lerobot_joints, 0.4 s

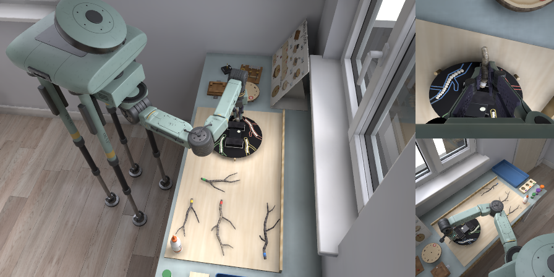R joints 12 93 -82 110 -85 97 -24, 570 319 52, 0 0 -100, 84 54 0, 13. Torso joints 574. Base. Camera 1064 -716 1338, -34 51 -79, 87 50 -5
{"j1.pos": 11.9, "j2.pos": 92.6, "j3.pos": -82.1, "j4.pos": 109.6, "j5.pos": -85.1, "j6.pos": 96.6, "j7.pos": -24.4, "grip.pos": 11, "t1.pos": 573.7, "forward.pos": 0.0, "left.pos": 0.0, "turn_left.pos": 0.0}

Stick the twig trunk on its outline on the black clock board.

{"j1.pos": 12.1, "j2.pos": 91.9, "j3.pos": -83.0, "j4.pos": 109.9, "j5.pos": -86.1, "j6.pos": 95.9, "j7.pos": -24.4, "grip.pos": 0, "t1.pos": 573.7, "forward.pos": -0.1, "left.pos": -0.1, "turn_left.pos": 0.0}
